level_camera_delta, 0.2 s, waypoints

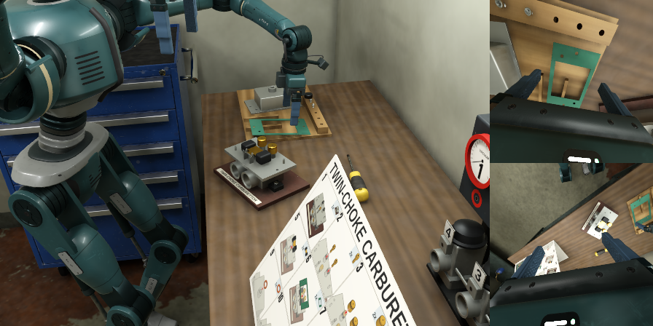R -130 263 842, 0 100 0, 26 0 96, 110. L 96 609 1211, -8 100 0, 10 1 -100, 110. Base. Camera 674, -3 54 84, 100 5 0

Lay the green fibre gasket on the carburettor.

R500499500 L499526498500500500500 B500500500
